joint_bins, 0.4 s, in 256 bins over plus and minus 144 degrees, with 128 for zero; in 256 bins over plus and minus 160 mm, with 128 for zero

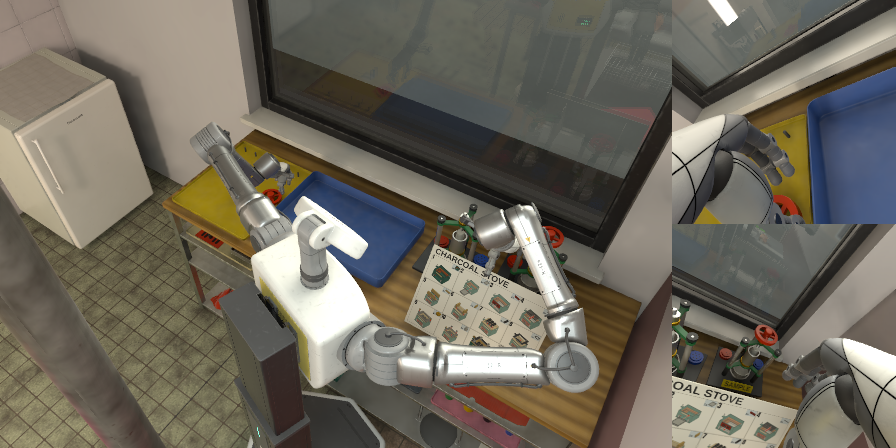R joints 81 65 -39 116 -104 102 -117, 533 -176 1255, 0 0 -100, 100 0 0, 104, tips 9 -10 133, 25 112 135, 6 113 135, -11 113 131. L joints -1 106 -61 96 4 -16 131, 392 752 885, 1 -1 -100, -72 -69 0, 40, tips 14 -23 134, 26 -79 136, 7 -79 135, -11 -44 71. Torso joints 777. Base. Camera -354 -675 2407, 39 55 -74, 82 -58 -1

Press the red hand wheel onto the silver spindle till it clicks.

128 128 128 128 128 128 128 255 128 128 128 128 128 128 128 128 128 128 128 128 131 124 122 120 134 128 129 99 128 128 128 128 128 128 128 128 128 128 128 128 127 128 128 128
